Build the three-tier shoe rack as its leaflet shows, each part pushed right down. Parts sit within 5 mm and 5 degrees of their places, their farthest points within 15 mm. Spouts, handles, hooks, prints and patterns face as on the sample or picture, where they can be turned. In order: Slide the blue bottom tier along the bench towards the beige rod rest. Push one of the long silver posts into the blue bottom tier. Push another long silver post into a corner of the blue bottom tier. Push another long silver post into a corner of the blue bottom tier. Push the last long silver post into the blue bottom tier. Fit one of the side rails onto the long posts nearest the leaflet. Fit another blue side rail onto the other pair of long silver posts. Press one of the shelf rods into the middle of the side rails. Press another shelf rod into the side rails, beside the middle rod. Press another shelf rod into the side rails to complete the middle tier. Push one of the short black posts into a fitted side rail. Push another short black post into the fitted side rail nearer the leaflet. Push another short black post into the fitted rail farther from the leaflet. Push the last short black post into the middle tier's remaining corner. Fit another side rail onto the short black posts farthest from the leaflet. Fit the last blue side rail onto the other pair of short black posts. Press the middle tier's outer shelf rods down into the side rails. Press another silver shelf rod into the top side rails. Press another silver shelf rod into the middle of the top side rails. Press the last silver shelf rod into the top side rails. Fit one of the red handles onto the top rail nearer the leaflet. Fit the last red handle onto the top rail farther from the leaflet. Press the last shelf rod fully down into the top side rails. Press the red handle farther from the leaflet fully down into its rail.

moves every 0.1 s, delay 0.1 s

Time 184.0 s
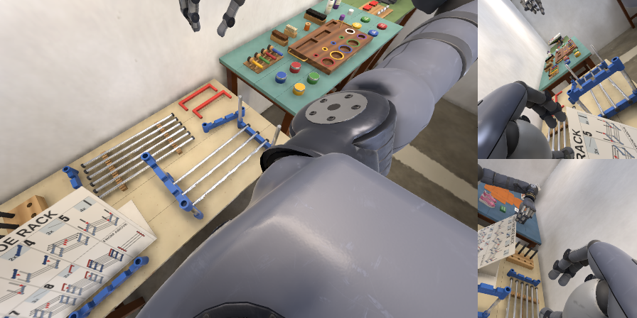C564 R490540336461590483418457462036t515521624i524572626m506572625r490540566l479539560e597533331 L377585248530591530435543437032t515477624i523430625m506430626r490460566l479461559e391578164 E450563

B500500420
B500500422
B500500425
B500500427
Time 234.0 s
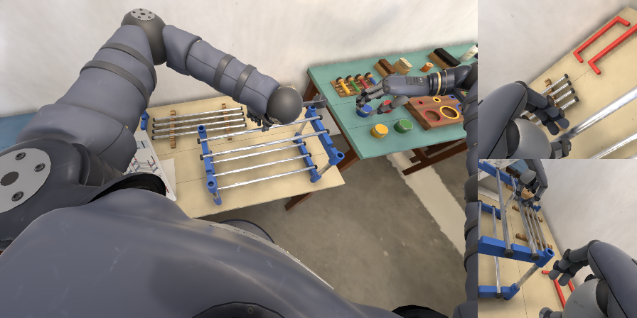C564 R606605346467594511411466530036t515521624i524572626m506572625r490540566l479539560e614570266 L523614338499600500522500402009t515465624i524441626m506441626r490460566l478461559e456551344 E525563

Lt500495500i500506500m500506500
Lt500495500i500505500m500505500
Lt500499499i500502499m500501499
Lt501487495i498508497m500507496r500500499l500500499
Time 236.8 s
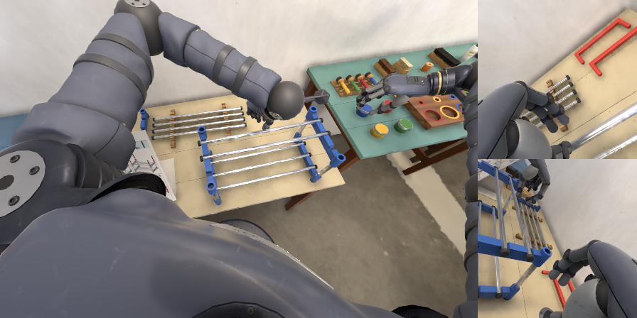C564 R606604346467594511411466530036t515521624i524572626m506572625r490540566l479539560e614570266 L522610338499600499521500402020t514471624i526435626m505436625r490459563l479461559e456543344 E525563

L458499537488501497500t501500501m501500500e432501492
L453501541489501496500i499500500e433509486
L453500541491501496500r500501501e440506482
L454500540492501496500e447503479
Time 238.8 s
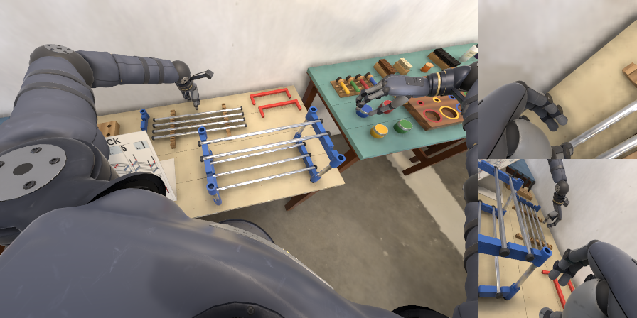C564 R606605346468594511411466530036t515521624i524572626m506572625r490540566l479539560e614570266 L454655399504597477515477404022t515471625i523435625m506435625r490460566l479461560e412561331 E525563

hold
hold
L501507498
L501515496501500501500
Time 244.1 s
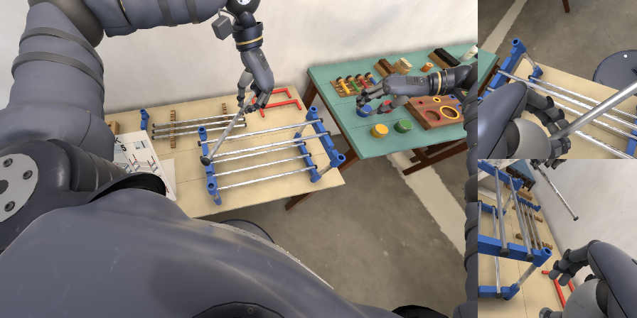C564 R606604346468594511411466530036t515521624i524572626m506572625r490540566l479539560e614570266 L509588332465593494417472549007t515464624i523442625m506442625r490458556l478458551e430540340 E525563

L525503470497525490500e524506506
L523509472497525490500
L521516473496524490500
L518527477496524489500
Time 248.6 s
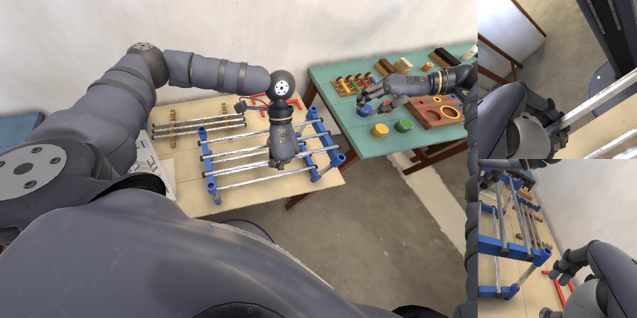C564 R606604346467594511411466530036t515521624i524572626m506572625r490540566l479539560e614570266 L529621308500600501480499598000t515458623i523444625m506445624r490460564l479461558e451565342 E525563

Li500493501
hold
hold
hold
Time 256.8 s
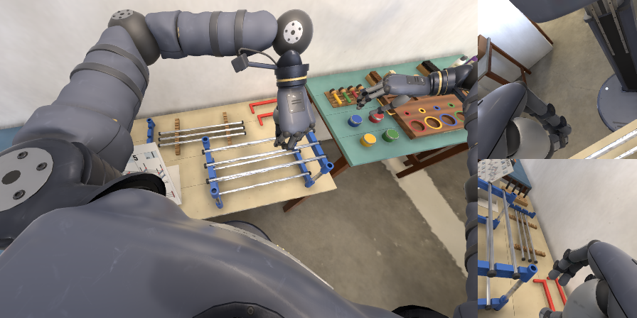C564 R606604346468594511411466530036t515521624i524572626m506572625r490540566l479539560e614569266 L529593309500600501479499598000t514457624i523450626m506448625r490459560l479460554e450551344 E525563

hold
hold
B500500508
B500500524
R498500501 B500500542
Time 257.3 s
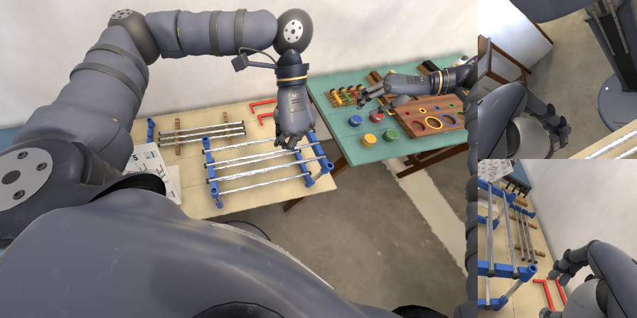C564 R606604346467594511411466530036t515521624i524572626m506572625r490540566l479539560e614569266 L529593309500600501479499598000t514457624i523450626m506448625r490459560l479460554e450551344 E525563

L497500502 B500500555
R496499502 B500500561
B500500559
B500500550
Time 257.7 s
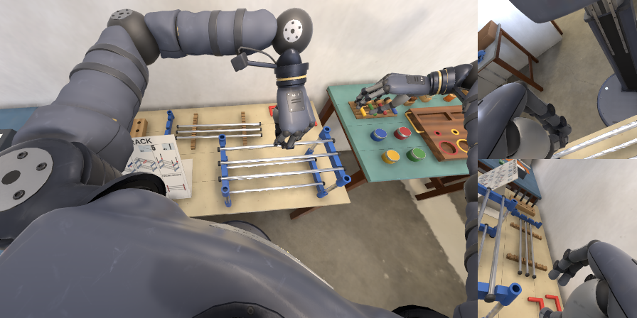C564 R605604346467594511411466530036t515521624i524572626m506572625r490540566l479539560e614569266 L529593309500600501479500598000t514457624i523450626m506448625r490459560l479460554e450551343 E525563

R502500498 B500500534
B500500515
R503500498 L502500498
hold
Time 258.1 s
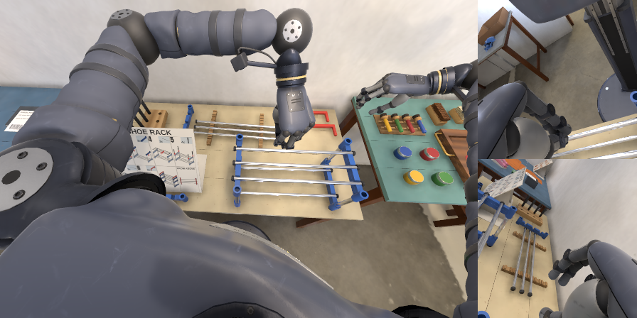C564 R605604346468594510411466530036t515521624i524572626m506572625r490540566l479539560e614569266 L529593309500600500479500598000t514457624i523450626m506448625r490459560l479460554e450551343 E525563

R501500499
hold
hold
hold
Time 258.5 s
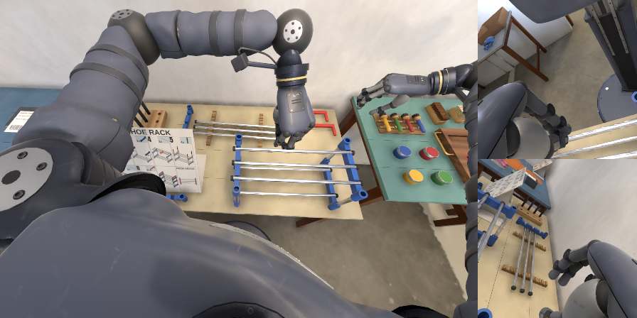C564 R606604346467594511411466530036t515521624i524572626m506572625r490540566l479539560e614570266 L529593308500600501479500598000t514457624i523450626m506448625r490459560l479460554e450551344 E525563

hold
R506499489499503499500 L490503506500491502500i500502499
R512499476498506497500 L479507512500482503500t501501500i500498500m500497500r500500501l500500501
R517498464497509495500 L471510516500476504500t501511500i501488501m500489500r500502503l500501502
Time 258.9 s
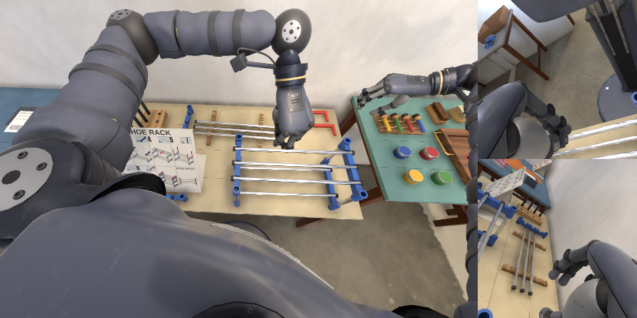C564 R606604344468594510411467532036t515521624i524572626m506572625r490540566l479539560e615571263 L527593309499600500474499597000t514457624i523450626m506448625r490459560l479460554e447551343 E525563

R520497457496511494500 L468510517500473505500t501518500i502483500m500484500r500501505l501502503
R523497452496512494500 L468510519499472505500t500517500i500482500m500486500r500501505l500502503e453496487
R524498451496512494500e524497442 L469511519498473505500i499490499r500500502l500500502
R525498451495512494500 L469510520498473506500r500500501
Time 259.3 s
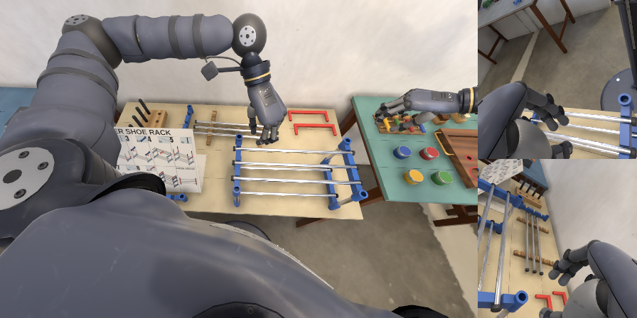C564 R616603327478597510415476547036t515521624i524572626m506572625r490540566l479539560e628575240 L514598317492600498439497580024t515473624i525434626m506433625r490460565l479462558e428551340 E525563

R525498452495512494500 L468511520498472506500l500499501
R524499452495512494500 L467511519498472506500
R524498452495512493500 L467510520498473505500
R523497454496512494500 L468511520498473505500
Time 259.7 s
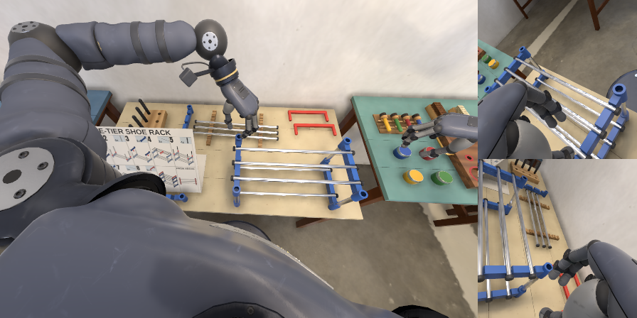C564 R627602305489599506424488564036t515521624i524572626m506572625r490540566l479539560e634571215 L500603326486599490413493548032t515477624i523430625m506430625r490460566l479461559e409550331 E525563

R521498458496511495500 L468511520498472506500
R517499467497508495500 L468511520498472506500
R512499477498505496500 L467511520498473506500
R506499488498503499500 L467511521498473505500
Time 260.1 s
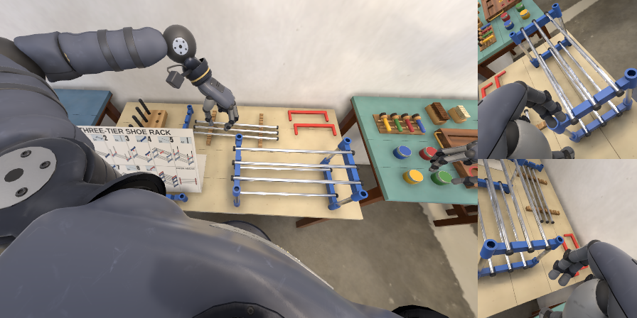C564 R636602286499600501435499576036t515521624i524572626m506572625r490540566l479540560e634559193 L484608335484597479401485503032t515477624i523430625m506430625r490460566l479461559e394550318 E525563

R502500496499501500500 L466512521498472505500
L466512521498472506500
L466511521499473505500
L465511521500473505500
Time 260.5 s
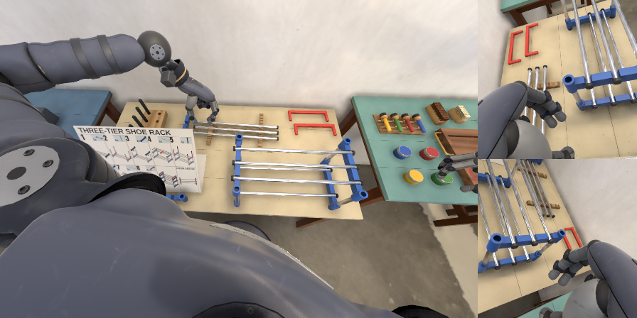C564 R638601284500600500436500577036t515521624i524572626m506572625r490540566l479539560e634559192 L471612343487595471408478468032t515477624i523430625m506430625r490460566l479461559e387550311 E525563

L464512521500472505500
L464512521500472505500
L463512521501472505500
L463512521502473505500
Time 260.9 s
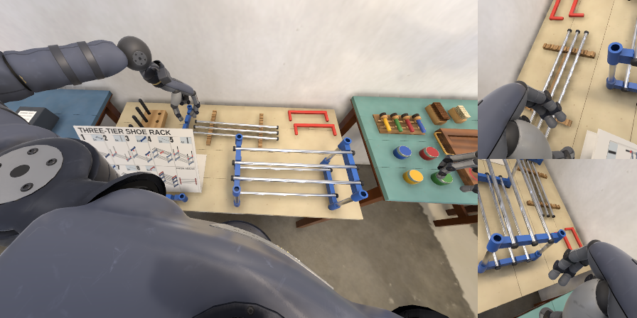C564 R638601284500600500436500577036t515521624i524572626m506572625r490540566l479539560e634559192 L454618354495594466435471430032t515477624i523430625m506430625r490460566l479461559e381548301 E525563

L462512521503473505500
L461512522503472505500
L460513523504472505500
L459513523506473506500
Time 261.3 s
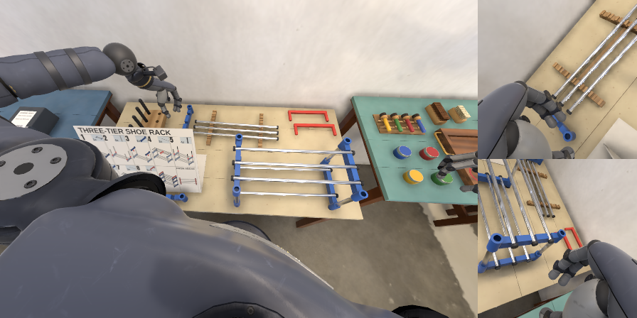C564 R637601284500600500436500577036t515521624i524572626m506572625r490540566l479539560e634559192 L440623362501595468467470411032t515477624i523430625m506430625r490460566l479461559e379548298 E525563

L458513523507473506500
L457514524508473505500
L456515524509474505500
L454515525510474506500
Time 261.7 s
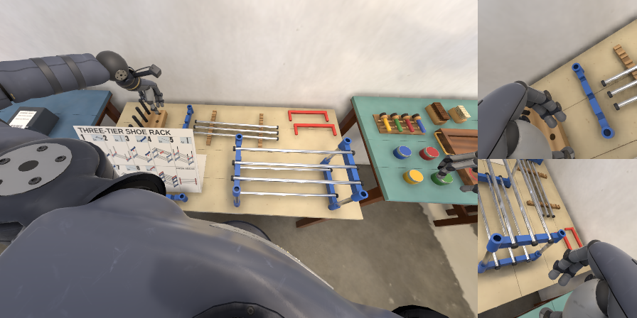C564 R637601284500600500436500577036t515521624i524572626m506572625r490540566l479539560e634559192 L419630374505598481513480403032t515477624i523430625m506430625r490460566l479461559e379547297 E525563

L452516527512475506500
L451517528514476506500
L450517528515478506500
L456516525515481506500
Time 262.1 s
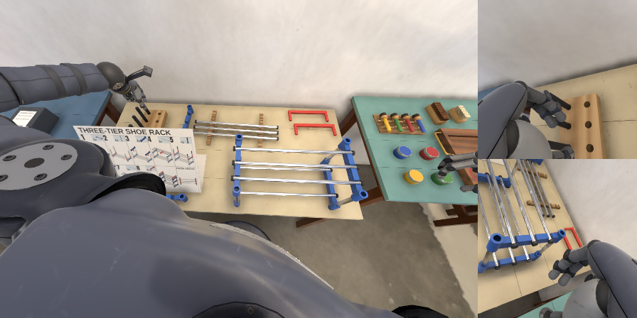C564 R637601284500600500436500577036t515521624i524572626m506572625r490540566l479539560e634559192 L398637387501600500548500412032t515477624i523430625m506430625r490460566l479461559e381550301 E525563

L464516520513484506500
L476519514508491504500e510508517
L487521508e510507516
L495513504501499500500
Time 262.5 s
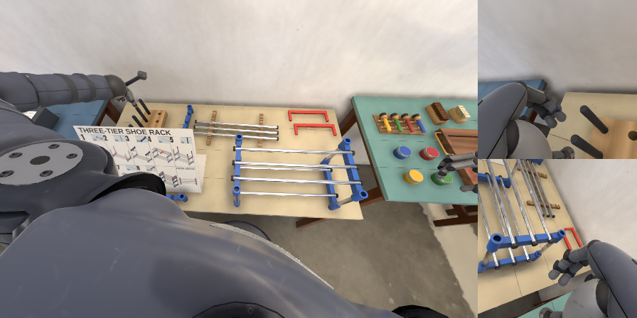C564 R638602284500600500436500577036t515521624i524572626m506572625r490540566l479540560e634559192 L383645395493599515563516424032t515477624i523430625m506430625r490460566l479461559e385554307 E525563

hold
hold
hold
L501511501t500497500i500503500m500503500
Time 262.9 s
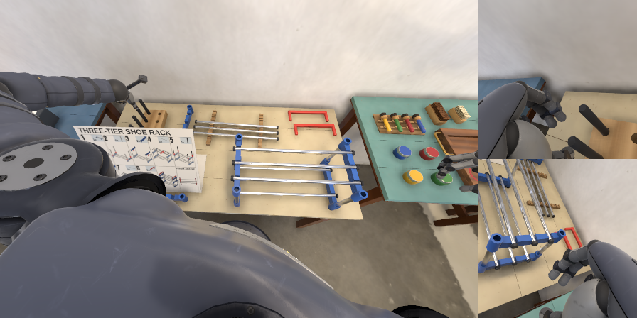C564 R637602284500600500436500577036t515521624i524572626m506572625r490540566l479539560e634559192 L382647396493599515564516425032t515477624i523430625m506430625r490460566l479461559e386554308 E525563

L501523501500501500500t501490498i500504499m500505498r500500499
L501531501t500498500i500502500m500502500r499500500
L500532501t501490498i500505499m500505499r500500499
R500500500 L500526500t502479493i499511497m499511496r500500497l500500497
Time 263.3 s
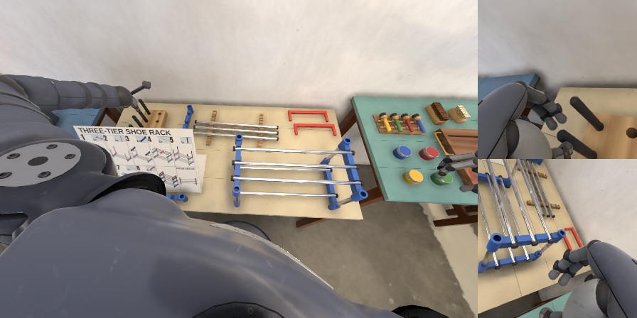C564 R637602284500600500436500577036t515521624i524572626m506572625r490540566l479540560e634559192 L383657396494599515563516424024t515471623i523433625m506433624r490460565l479461559e390560313 E525563

L500518499t500498500i500501500m500501500r500500501l501500500
L500513499t499511503i500495502m500495502l500500501
L500514500t498515504i501494502m501493503r500500502
L500509501t499509502i500497501m500496501l500500501
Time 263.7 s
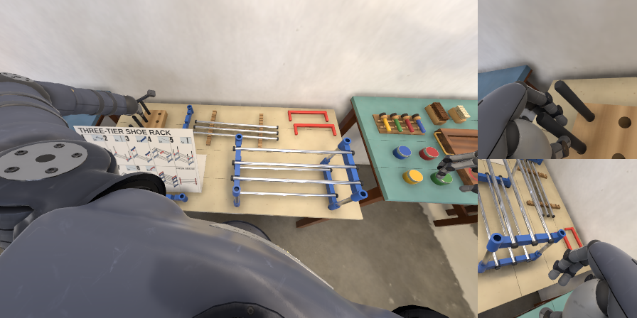C564 R637602284500600500436500577036t515521624i524572626m506572625r490540566l479539560e634559193 L383665396493599515563516424021t515470624i523434625m506434625r490460566l479461559e393564316 E525563

Lt500502500m500499500
Lt500499500
hold
Lt500499500
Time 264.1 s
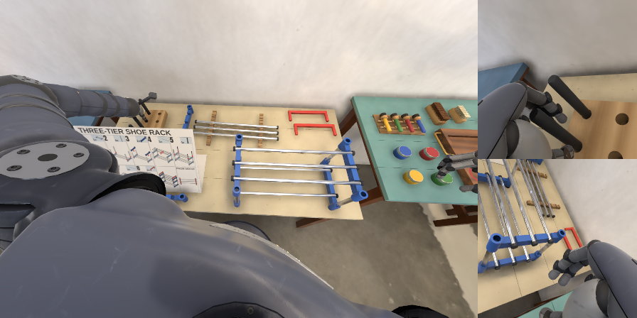C564 R638602284500600500436500577036t515521624i524572626m506572625r490540566l479539560e634559192 L383667396493599515563516424028t515475624i523432626m506432625r490460566l479461560e394565316 E525563

hold
hold
L499500501
hold
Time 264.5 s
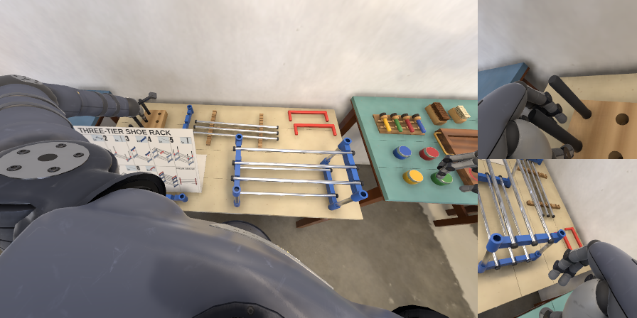C564 R638602284500600500436500577036t515521624i524572626m506572625r490540566l479539560e634559192 L383667396493599515563516424027t515474624i523432626m506432625r490460566l479461560e394564316 E525563

hold
hold
hold
hold
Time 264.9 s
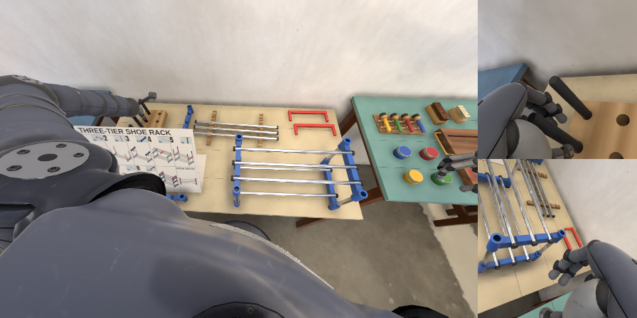C564 R637602284500600500436500577036t515521624i524572626m506572625r490540566l479539560e634559192 L383667396493599515563516424027t515474624i523432626m506432625r490460566l479461560e394565316 E525563

hold
Lt500495500i500506500m500505500
hold
Lt500495500i500507500m500505500
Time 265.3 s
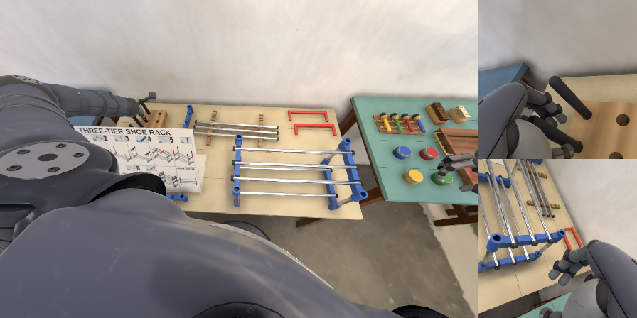C564 R638602284500600500436500577036t515521624i524572626m506572625r490540566l479540560e634559192 L383667396493599515563516424025t515473624i523434626m506433625r490460566l479461560e394565316 E525563

Lt500496500i500507500m500505500
Lt500496500i500507500m500505500
Lt500495500i500507499m500505500
Lt500501500i500501499m500505500
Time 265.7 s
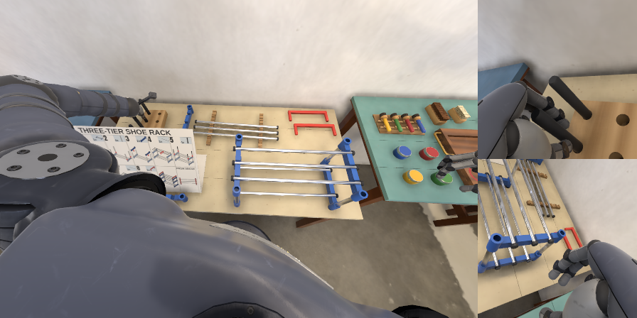C564 R638602284500600500436500577036t515521624i524572626m506572625r490540566l479539560e634559192 L383667396493599515563516424011t515468625i524442626m506441625r490460566l479461560e394565316 E525563

Lm500505500
Lt501496499i499503499m500501500
Lt501490498i499505499m500500499r500500499l500500499
Lt501487497i499506499m500502498r500500497l500500497
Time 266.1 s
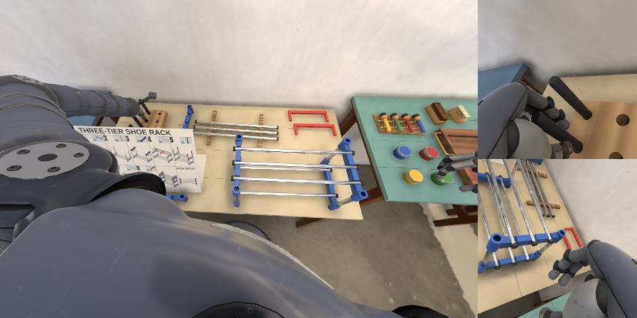C564 R638602284500600500436500577036t515521624i524572626m506572625r490540566l479539560e634559192 L383667396493599515563516424011t515469625i524443626m506444626r490460566l479461560e394565316 E525563

Li499506498l501500497
Li499507498m500504498r500500497
Lr500500497l501499498
Ll501500498
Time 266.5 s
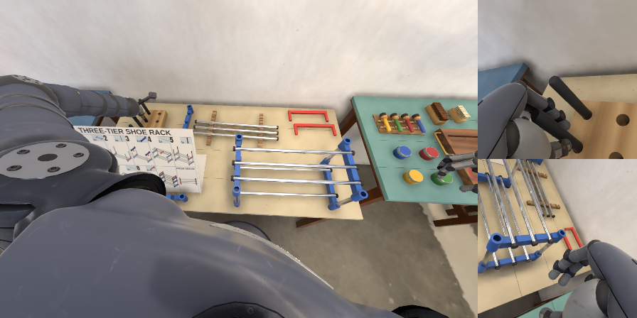C564 R637602284500600500436500577036t515521624i524572626m506572625r490540566l479539560e634559192 L383667396493599515563516424008t514466625i524443626m506443625r490460563l479461557e394565316 E525563

Lr500500497l500500498
Lr500500497l500500498
L500495500
L500483500r500499498l500499498
L502472499
